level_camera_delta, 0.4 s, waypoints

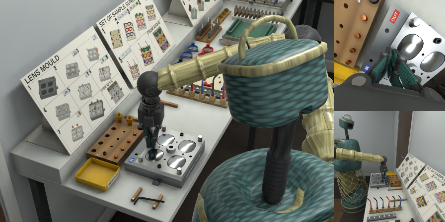R -57 1040 1254, 0 100 0, 98 0 -18, 3. Base. Camera 1115, 0 59 81, 100 1 0

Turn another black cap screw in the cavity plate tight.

R500500500500579500497 B500500500
